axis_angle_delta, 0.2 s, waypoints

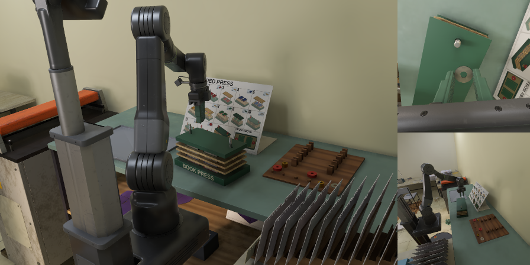R 514 144 193, 0 -1 -100, 97 26 0, 29. Base. Camera -685 -765 760, 73 56 -39, 59 -81 -7

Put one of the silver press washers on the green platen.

position: -1.0 2.1 -0.1; rotation: 0.93 0.37 -0.03 0.4; gripper: 0.0
base: 0.0 0.0 0.0
